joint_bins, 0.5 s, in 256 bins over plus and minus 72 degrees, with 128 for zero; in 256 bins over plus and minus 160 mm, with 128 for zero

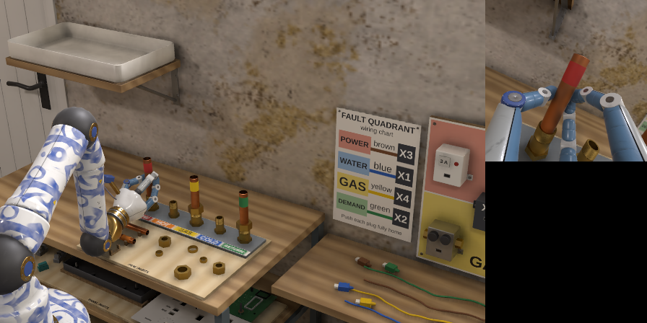R joints -16 58 4 119 12 -100 90, 640 144 104, 97 9 21, 11 -99 -6, 11, tips 0 -22 145, 11 7 142, 0 6 144. Torso joints 523. Base. Camera -630 -1032 994, 74 51 -44, 56 -83 -2

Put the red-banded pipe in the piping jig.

127 125 129 130 130 128 127 3 127 127 130 128 128 128 131 128 124 129 128 128 128
